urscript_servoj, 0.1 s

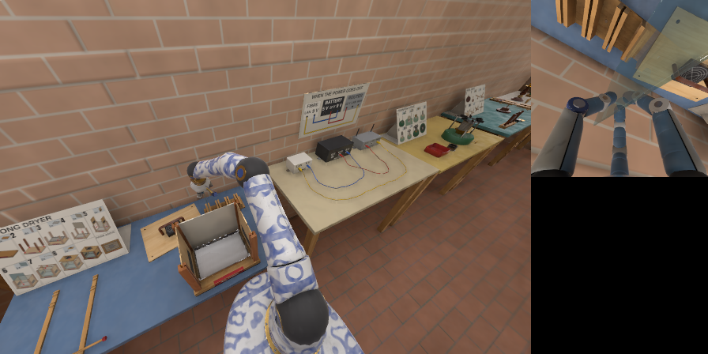R joints 10 60 37 71 -59 38 -43, 749 105 934, 47 1 -88, 1 100 2, 12, tips 0 -13 147, 12 7 147, -13 8 146. Torso joints 585. Base. Camera 14 112 1616, 66 -35 -67, -47 -88 0
servoj([0.1764, 1.0448, 0.6504, 1.2420, -1.0352, 0.6600, -0.7497])
rq_move(233)
set_thumb([0.000, -0.013, 0.147])
set_index([0.012, 0.007, 0.147])
set_middle([-0.013, 0.008, 0.146])
set_torso([0.585])
set_base([0.000, 0.000, 0.0000])

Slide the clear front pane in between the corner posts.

servoj([0.1766, 1.0442, 0.6508, 1.2414, -1.0342, 0.6613, -0.7509])
rq_move(255)
set_thumb([0.000, -0.008, 0.147])
set_index([0.007, 0.004, 0.146])
set_middle([-0.009, 0.005, 0.146])
